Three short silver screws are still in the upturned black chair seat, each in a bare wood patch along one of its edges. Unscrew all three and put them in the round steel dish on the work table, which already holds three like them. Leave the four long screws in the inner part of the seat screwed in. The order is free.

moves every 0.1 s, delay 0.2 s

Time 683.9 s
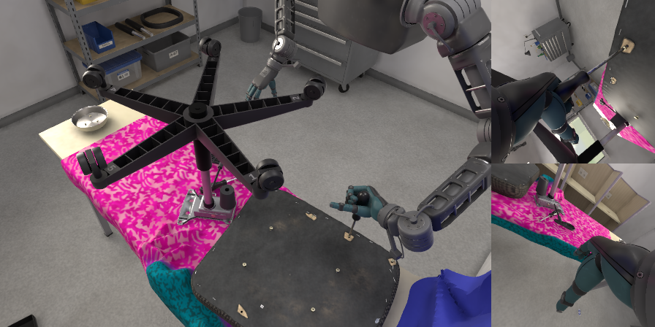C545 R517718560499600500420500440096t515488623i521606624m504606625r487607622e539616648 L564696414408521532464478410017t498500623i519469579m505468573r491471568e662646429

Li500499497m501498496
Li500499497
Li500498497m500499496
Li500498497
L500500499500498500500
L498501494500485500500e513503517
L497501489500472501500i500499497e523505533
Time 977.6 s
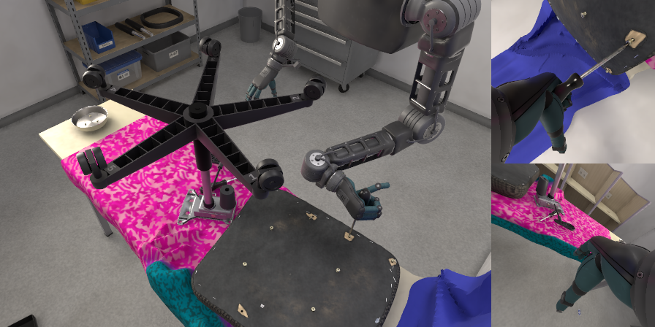C545 R517718560499600500420499440096t515488623i521606624m504606625r487607622e539616648 L596696407599510495506486599026t477505613i520464569m505464570r490469568e630671467

L499501504500493499500
hold
hold
hold
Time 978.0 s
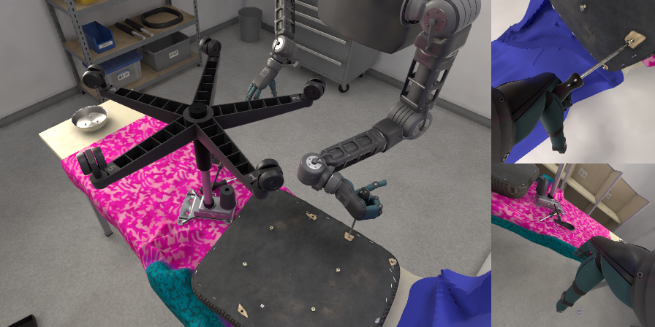C545 R517718560499600500420499440096t515488623i521606624m504606625r487607622e539616648 L596696409599510506495486599026t477505613i520464569m505464570r490469568e623672473

hold
L500500499500504499500
L499500495500511499500
L501501496500509500500
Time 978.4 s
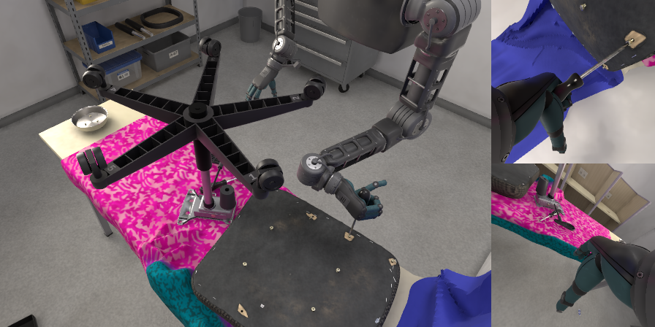C545 R517718560499600500420499440096t515488623i521606624m504606625r487607622e539616648 L596696409599510506496486599026t477505613i520464569m505464570r490469568e623672473

L501501501500499500500
L500500501500497500500
L498500497500506500500
hold
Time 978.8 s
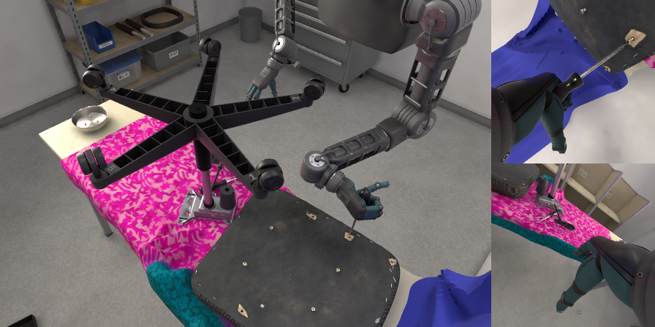C545 R517718560499600500420500440096t515488623i521606624m504606625r487607622e539616648 L596696408599510499502486599026t477505613i520464569m506464570r490469568e626671473

L500500501500498499500
L499501501500497500500
L499501496500507500500
L500500496500511499500
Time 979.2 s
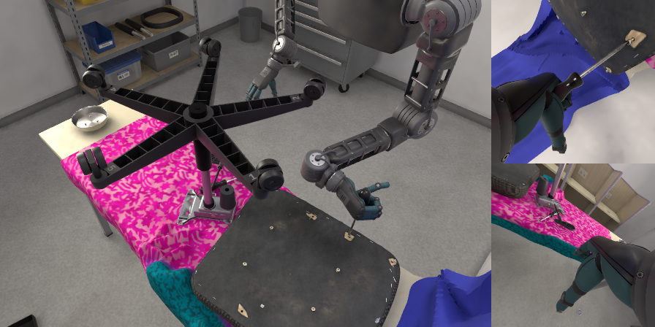C545 R517718560499600500420499440096t515488623i521606624m504606625r487607622e539616648 L596696407599510496505486599026t477505613i520464569m506464570r490469568e627671473

L500500497500507499500
L499501499500502500500
hold
hold
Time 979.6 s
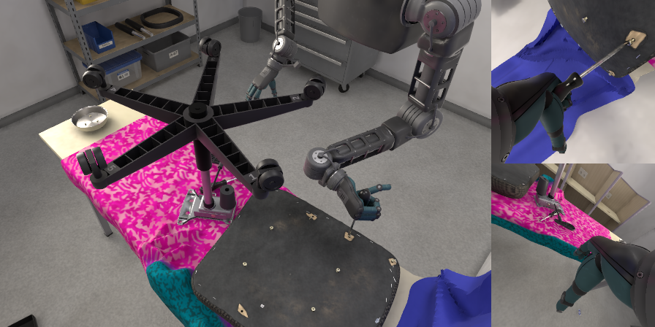C545 R517718560499600500420499440096t515488623i521606624m504606625r487607622e539616648 L596696405598510485516486598026t477505613i520464569m506464570r490469568e630671473

L500499501
L500498501
L501498500
L502499499
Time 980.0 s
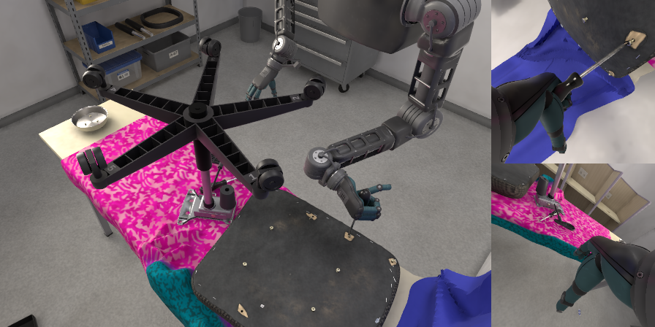C545 R517718560499600500420500440096t515488623i521606624m504606625r487607622e539616648 L596696405598510486516486598026t477505613i520464569m506464570r490469568e631671473

hold
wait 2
L500499500
L501499500
L502499500
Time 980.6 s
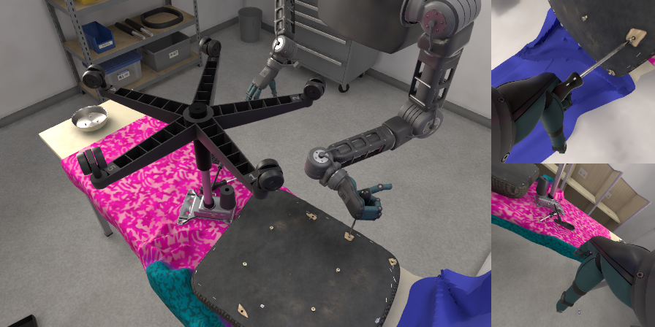C545 R517718560499600500420500440096t515488623i521606624m504606625r487607622e539616648 L596695405598510486516486598026t477505613i520464569m506464570r490469568e631671473

hold
hold
hold
hold
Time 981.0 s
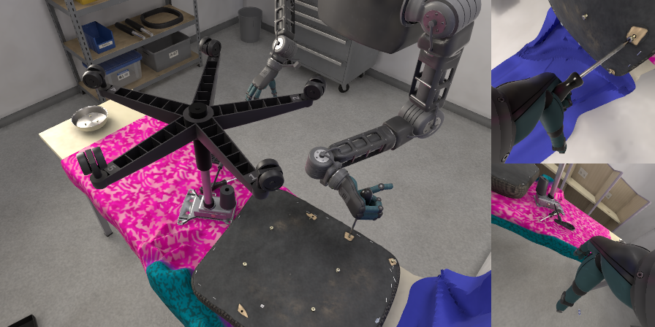C545 R517718560499600500420500440096t515488623i521606624m504606625r487607622e539616648 L597695405598510486516486598026t477505613i520464569m506464570r490469568e632671473

L500501500
L500502500
L500503500
hold
L500502501
hold
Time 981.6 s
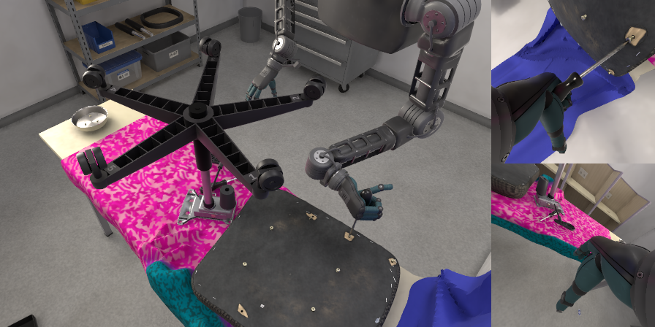C545 R517718560499600500420500440096t515488623i521606624m504606625r487607622e539616648 L597696405598510486516486598026t477505613i520464569m506464570r490469568e631671474

L501501501
hold
hold
hold
L500500502500496499500
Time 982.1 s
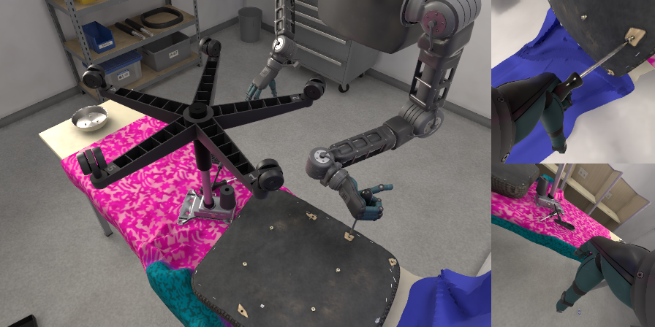C545 R517718560499600500420500440096t515488623i521606624m504606625r487607622e539616648 L597696405598511486516486598026t477505613i520464569m506464570r490469568e632671474

L501500506500488499500
L500500505500491499500
L498500498500505499500
L499500493500515499500
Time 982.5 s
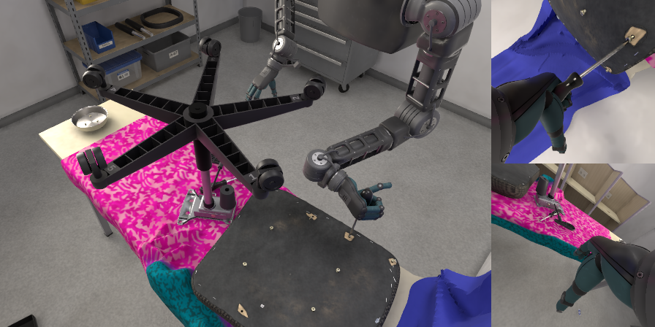C545 R517718560499600500420499440096t515488623i521606624m504606625r487607622e539616648 L597696407599510496506486599026t477505613i520464569m506464570r490469568e629671474

L500501492500518500500
hold
L501500502500496500500
L500499507500485499500
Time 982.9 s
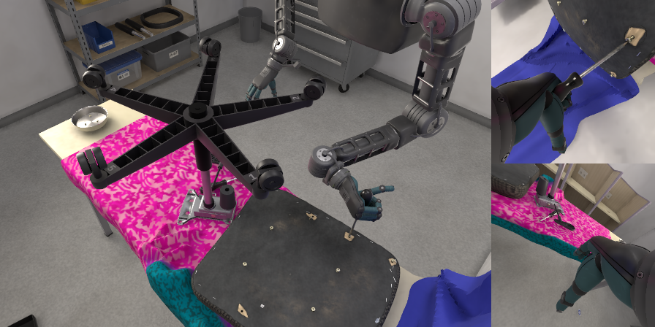C545 R517718560499600500420500440096t515488623i521606624m504606625r487607622e539616648 L597696404597510476525486596026t477505613i520464569m506464570r490469568e634670474

L500499508500481499500
L500500505
L500501498500504500500
L500501495500511500500
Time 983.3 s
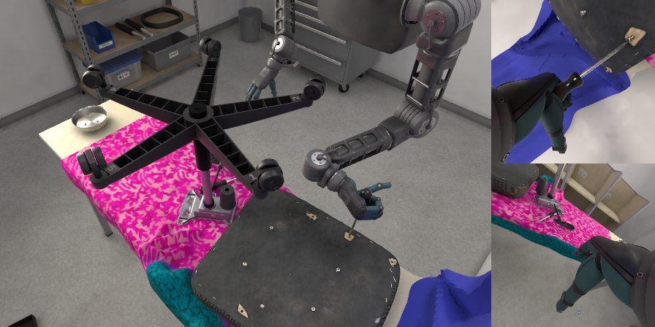C545 R517718560499600500420499440096t515488623i521606624m504606625r487607622e539616648 L597696407599510496506486599026t477505613i520464569m506464570r490469568e628671474

L501500498500507500500
hold
hold
hold
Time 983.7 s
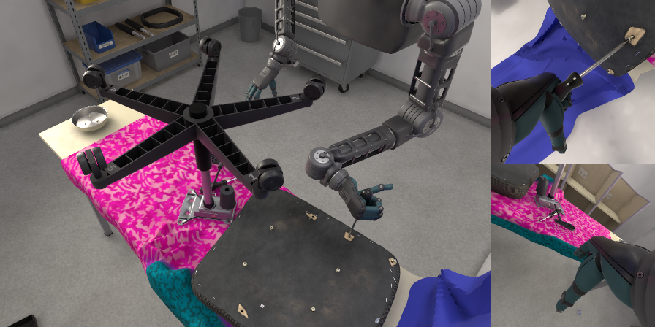C545 R517718560499600500420500440096t515488623i521606624m504606625r487607622e539616648 L597696406599510486515486598026t477505613i520464569m506464570r490469568e631671474

L500501498500503500500
L499501496500508500500
L498502496500511500500
L497501496500512499500
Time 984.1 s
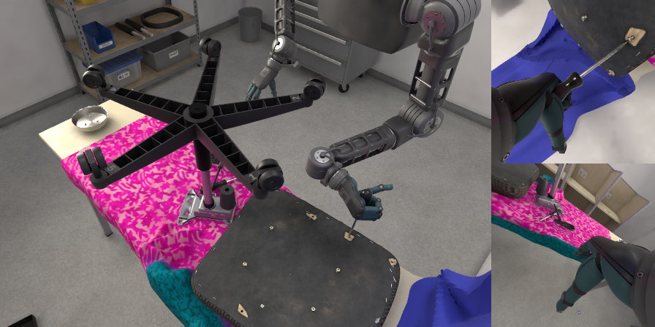C545 R517718560499600500420499440096t515488623i521606624m504606625r487607622e539616648 L597696405598510483518486597026t477505613i520464569m506464570r490469568e632671474

L496501495500513499500
L496501495500513499500
L498502496500512500500
L498501497499512500500
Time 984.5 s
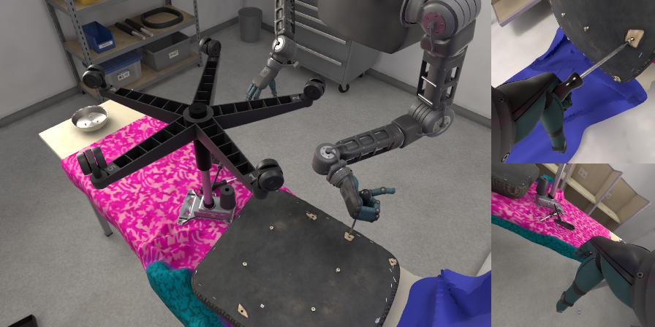C545 R517718560499600500420500440096t515488623i521606624m504606625r487607622e539616648 L595696402593510466536486592026t477505613i520464569m506464570r490469568e638670474

L496501497499512499500
L496501496500512499500
L497501496500510499500
L499501499
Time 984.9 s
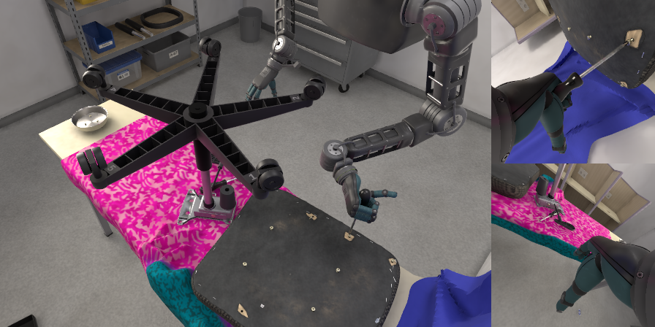C545 R517718560499600500420500440096t515488623i521606624m504606625r487607622e539616648 L594696400587510452549487586026t477505613i520464569m506464570r490469568e646668472

hold
hold
hold
L500500500
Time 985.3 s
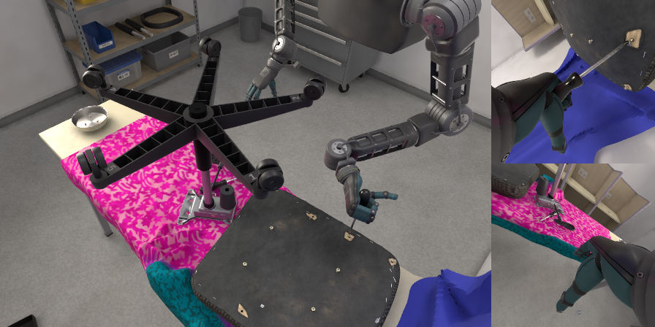C545 R517718560499600500420499440096t515488623i521606624m504606625r487607622e539616648 L593696399582510444557486581026t477505613i520464569m506464570r490469568e649666471

L500498500
L501498499
L502499498
hold
hold
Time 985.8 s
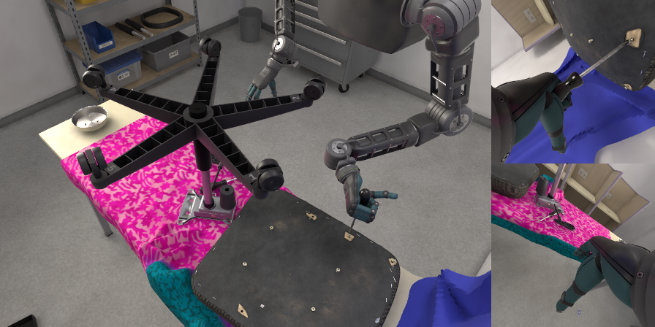C545 R517718560499600500420500440096t515488623i521606624m504606625r487607622e539616648 L593695399582510444557486581026t477505613i520464569m506464570r490469568e650666471

hold
L500499500
L501499499
L501499498
L501500498
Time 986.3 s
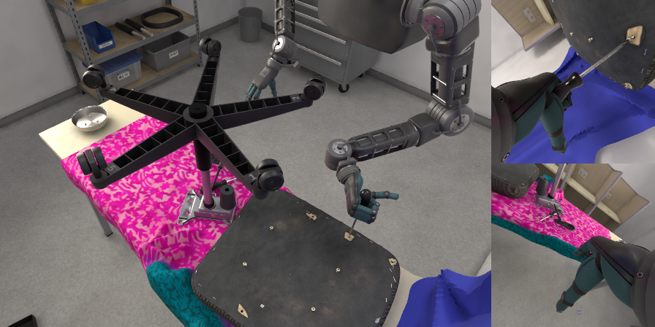C545 R517718560499600500420500440096t515488623i521606624m504606625r487607622e539616648 L593695398582510444557486581026t477505613i520464569m506464570r490469568e650666471

hold
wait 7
L499499501
hold
L499500501
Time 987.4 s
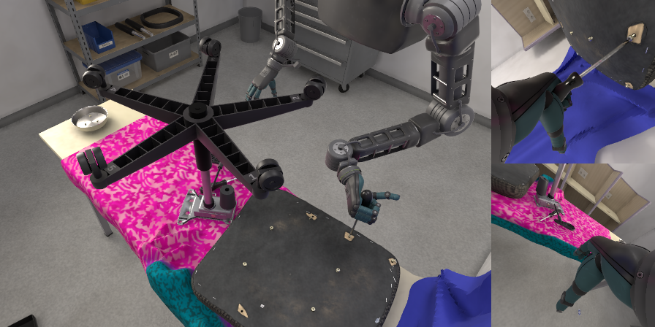C545 R517718560499600500420500440096t515488623i521606624m504606625r487607622e539616648 L594695398582510444557486581026t477505613i520464569m506464570r490469568e650666471

L499500500
hold
hold
hold
L500501500
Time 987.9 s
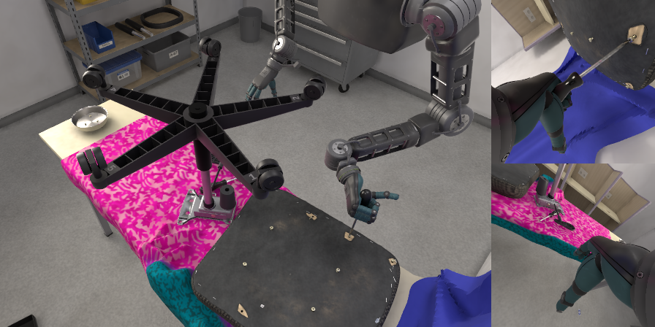C545 R517718560499600500420500440096t515488623i521606624m504606625r487607622e539616648 L593695398582510444557486581026t477505613i520464569m506464570r490469568e650666471

L499502500
L499503500
L500503500
L500504501
hold
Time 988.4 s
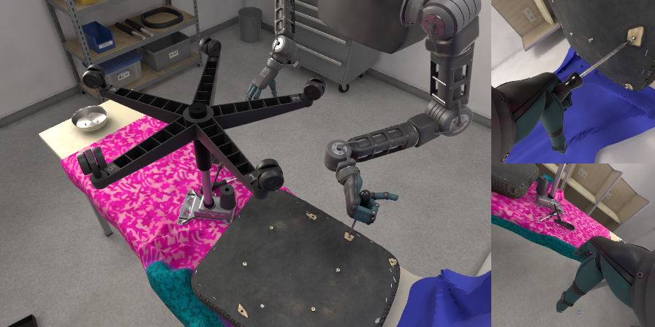C545 R517718560499600500420499440096t515488623i521606624m504606625r487607622e539616648 L593696398582510444557486581026t477505613i520464569m506464570r490469568e649666471

hold
hold
L501502501
hold
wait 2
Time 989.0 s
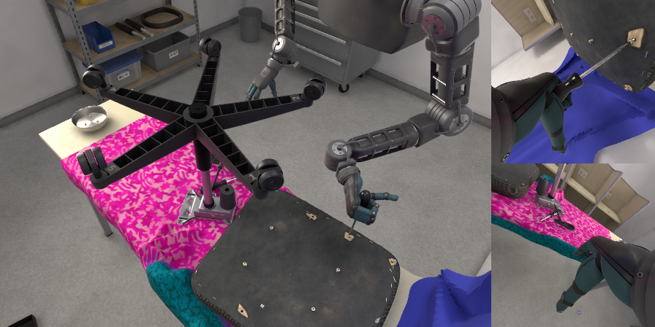C545 R517719560499600500420499440096t515488623i521606624m504606625r487607622e539616648 L593696398582511444557486581026t477505613i520464569m505464570r490469568e649666471

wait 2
L500502499500503499500
L498502497500509499500
L500501500499506499500
L504501503499496499500
hold
